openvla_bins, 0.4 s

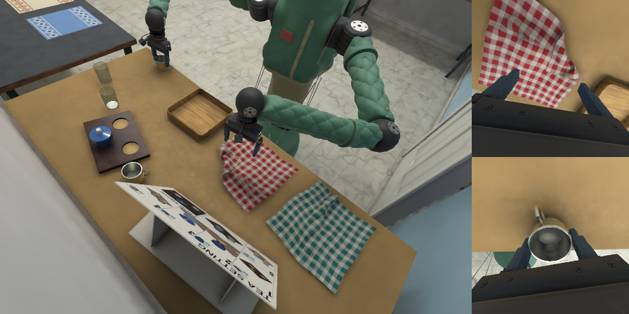R -386 -497 1243, -12 57 82, -85 -48 21, 68. L 18 -43 875, -12 57 81, -85 -48 21, 110. Base. Camera 1618, 12 -57 -81

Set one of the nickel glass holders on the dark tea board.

129 138 105 122 152 167 133 128 127 128 128 128 128 255 128 128 128
